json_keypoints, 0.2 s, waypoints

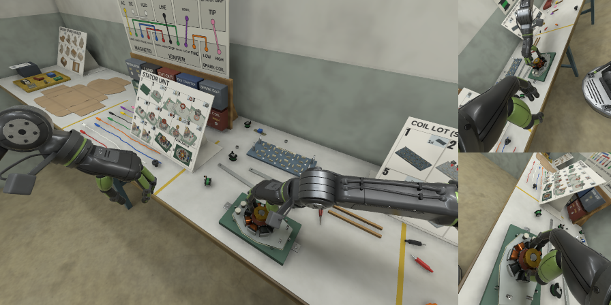R 436 -51 870, 0 0 -100, 69 72 0, 48, tips 12 14 124, 26 75 125, 6 78 125, -10 42 56, -22 41 51. L 360 249 1006, -1 1 -100, -36 93 1, 33, tips 15 -23 124, 24 -70 125, 6 -71 125, -10 -40 66, -22 -39 59. Base. Head 6 41. Camera 106 9 1382, 75 7 -66, 10 -100 0
{"right": {"points": [436.0, -51.5, 990.2, 412.8, -75.8, 870.2, 459.7, -27.0, 870.3], "thumb": [12.0, 14.2, 124.0], "index": [25.6, 75.5, 125.2], "middle": [6.5, 78.4, 125.0], "ring": [-9.8, 42.5, 56.3], "little": [-22.0, 40.9, 51.4]}, "left": {"points": [360.4, 248.5, 1125.6, 350.2, 274.1, 1005.8, 369.1, 224.9, 1005.3], "thumb": [14.9, -22.7, 124.3], "index": [24.0, -70.1, 125.0], "middle": [6.4, -70.8, 125.0], "ring": [-9.9, -40.2, 66.1], "little": [-21.5, -38.7, 59.3]}, "base": [0.0, 0.0, 0.000], "head": [0.099, 0.719]}

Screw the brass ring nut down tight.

{"right": {"points": [435.8, -51.1, 991.6, 419.5, -81.7, 871.1, 453.8, -17.9, 872.1], "thumb": [14.1, 13.4, 124.0], "index": [23.5, 80.6, 125.3], "middle": [6.5, 79.6, 125.2], "ring": [-9.9, 41.1, 61.3], "little": [-20.9, 39.5, 55.9]}, "left": {"points": [360.3, 248.9, 1125.3, 350.2, 274.5, 1005.5, 369.0, 225.3, 1005.0], "thumb": [15.0, -22.3, 124.3], "middle": [6.1, -71.4, 124.9], "ring": [-9.9, -40.3, 65.5], "little": [-21.1, -39.0, 58.5]}, "base": [0.0, 0.0, 0.001], "head": [0.101, 0.718]}
